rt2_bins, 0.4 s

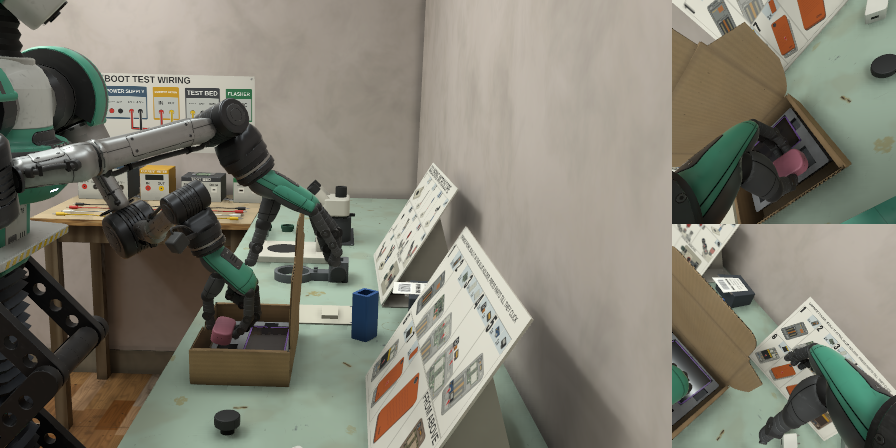R 515 -181 1013, -1 1 -100, 97 26 -1, 96, tips 15 -12 123, 21 106 124, 4 106 125, -13 107 122, -28 104 102. L 398 -55 856, -21 15 -97, -98 3 22, 28, tips 15 -24 124, 24 -67 125, 6 -67 125, -10 -42 56, -22 -41 51. Base. Camera 578 -1172 1285, 0 98 -22, 100 0 2

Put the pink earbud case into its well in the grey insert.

0 128 128 128 128 128 128 0 128 128 128 128 128 128 128 128 128 128 128 128 128 128 128 128 128 127 128 128 129 219 128 128 128 128 128 128 128 128 128 128 128 128 128 128 128 128 128 128
